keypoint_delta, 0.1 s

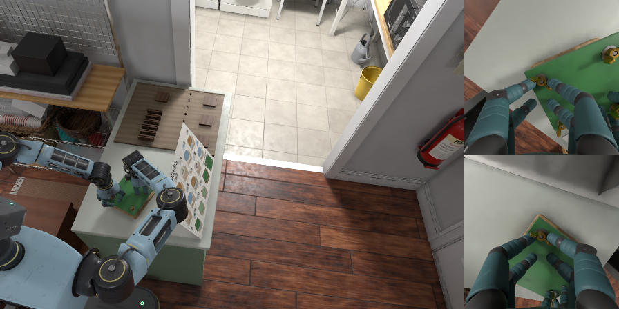R -283 1247 635, 0 100 0, 18 0 -98, 16, tips 19 -16 131, 19 16 131, -19 15 131, -19 -15 131. L -397 1246 575, 0 100 0, 76 0 65, 16, tips 19 16 131, 19 -16 131, -19 -16 131, -19 16 131. Base. Camera 2142, 8 83 56, 100 -9 0

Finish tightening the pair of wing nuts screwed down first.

R500500501504499486495499515t501501500i500497499m500501499r500500500 L500500500496500496503500502t499498500i500501500m500500500r500500500 B500500500
